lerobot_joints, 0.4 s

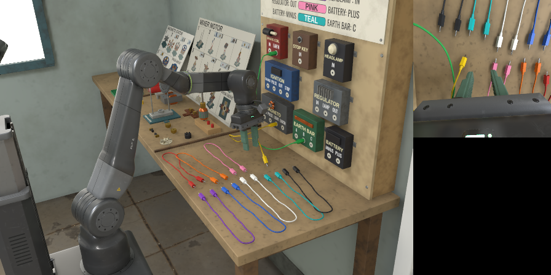R joints -16 34 67 -8 79 94, 610 63 889, 3 -13 -99, -97 -25 0, 34. Torso joints 261. Base. Camera -46 -1096 1541, 36 83 -42, 91 -42 -6
{"j1.pos": -16.3, "j2.pos": 34.4, "j3.pos": 67.3, "j4.pos": -7.8, "j5.pos": 78.8, "j6.pos": 93.6, "grip.pos": 31, "t1.pos": 261.1, "forward.pos": 0.0, "left.pos": 0.0, "turn_left.pos": 0.0}

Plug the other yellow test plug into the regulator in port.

{"j1.pos": -15.1, "j2.pos": 34.6, "j3.pos": 66.7, "j4.pos": -6.2, "j5.pos": 79.0, "j6.pos": 94.1, "grip.pos": 31, "t1.pos": 261.1, "forward.pos": 0.2, "left.pos": 0.0, "turn_left.pos": 0.0}
